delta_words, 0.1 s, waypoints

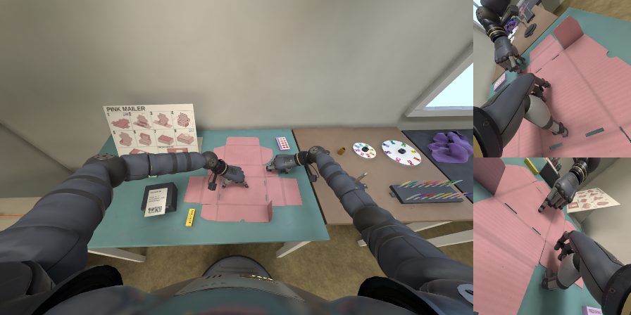R 198 684 442, -19 97 18, -98 -19 2, 29, tips 16 16 107, 16 77 108, 6 44 74, -10 40 66, -22 39 60. L -3 686 361, 1 100 1, -100 1 -1, 71, tips 15 13 122, 15 -102 125, 6 -44 73, -10 -40 65, -22 -39 59. Base. Head 2 52. Camera 1499, 0 79 62, 100 0 0

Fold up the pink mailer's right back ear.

R down 1 away 1 tipaway 0 open 1t499499500i500500500m500500499r500499500l501500499 L left 2 down 8 near 1 tipnear 1 tipleft 1 close 15t500495502i500501500m500500500r500500500l500500500 B500500500 E499500
